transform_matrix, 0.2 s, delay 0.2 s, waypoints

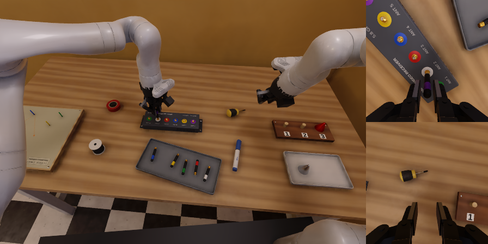R 500 -330 192, 45 0 -89, 1 -100 0, 27. L 565 71 99, 0 0 -100, -70 71 0, 18. Camera 50 -4 670, 61 -4 -79, -7 -100 0
right matrix: 0.895 0.010 0.447 0.500 0.009 -1.000 0.005 -0.330 0.447 0.000 -0.895 0.192; gripper: 0.027
left matrix: -0.710 -0.704 0.003 0.565 -0.704 0.710 -0.001 0.071 -0.001 -0.003 -1.000 0.099; gripper: 0.018

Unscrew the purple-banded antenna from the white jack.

right matrix: 0.896 0.015 0.444 0.500 0.015 -1.000 0.003 -0.330 0.444 0.004 -0.896 0.193
left matrix: -0.850 -0.526 0.003 0.565 -0.526 0.850 -0.002 0.071 -0.001 -0.003 -1.000 0.098
